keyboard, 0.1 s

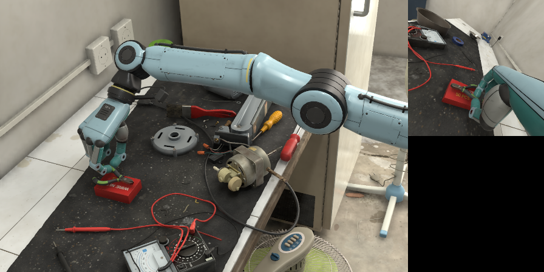R -270 796 1007, -8 99 -11, -58 -14 -80, 0, tips 21 43 128, 23 65 131, 8 54 75, -12 51 67, -26 50 60. Camera 838, -4 58 82, 100 6 0

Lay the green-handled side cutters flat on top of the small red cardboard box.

> a1 f2 s1
